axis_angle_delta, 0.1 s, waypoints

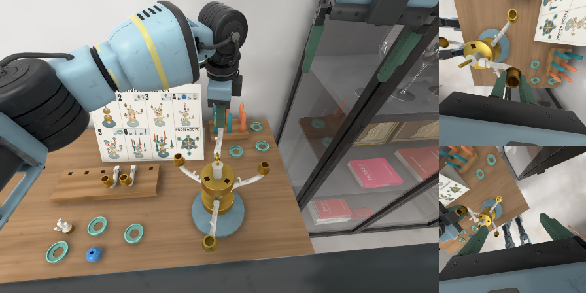R 430 -240 502, 0 -1 -100, -33 -94 1, 110. L 522 -42 329, 0 0 -100, 98 -19 0, 27. Base. Camera 133 -6 665, 65 -5 -75, -8 -100 0

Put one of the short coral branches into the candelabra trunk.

right position: 0.1 -0.1 0.0; rotation: -0.64 -0.45 0.62 0.3
left position: -0.2 -0.2 -0.4; rotation: -0.82 0.48 0.32 0.6; gripper: 0.0
base: 0.0 0.0 0.0
